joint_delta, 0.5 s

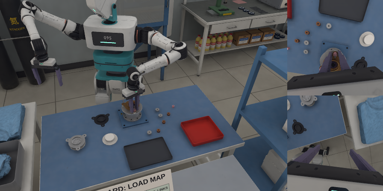R joints -26 130 23 115 -60 68 -144, 395 -321 226, 0 0 -100, 0 -100 0, 128. L joints 97 46 -106 106 92 -78 -77, 448 208 114, 0 0 -100, 70 -71 0, 27. Torso joints 388. Base. Camera 1463 395 1068, -77 -10 -63, -13 99 0

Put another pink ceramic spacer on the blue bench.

L500500500500500500500473 B500500500
